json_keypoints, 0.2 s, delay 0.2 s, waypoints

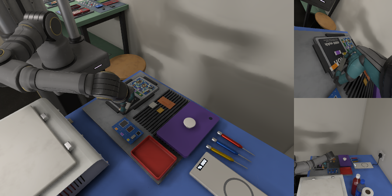R 450 40 18, 0 0 -100, -34 94 0, 31, tips 12 9 91, 13 70 91, 6 36 62. Base. Camera 807 -229 501, -48 51 -71, 75 67 -3
{"arm": {"points": [450.7, 40.9, 137.7, 459.1, 16.3, 17.7, 441.7, 64.6, 17.6], "thumb": [12.4, 9.1, 90.8], "index": [12.8, 69.7, 91.1], "middle": [5.6, 36.4, 61.8]}, "base": [0.0, 0.0, 0.000]}

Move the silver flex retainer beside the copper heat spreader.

{"arm": {"points": [451.2, 40.7, 137.0, 458.2, 19.5, 17.0, 443.2, 60.9, 16.9], "thumb": [13.4, 14.0, 90.9], "index": [13.8, 64.7, 92.1], "middle": [5.6, 36.6, 61.2]}, "base": [0.0, 0.0, -0.001]}
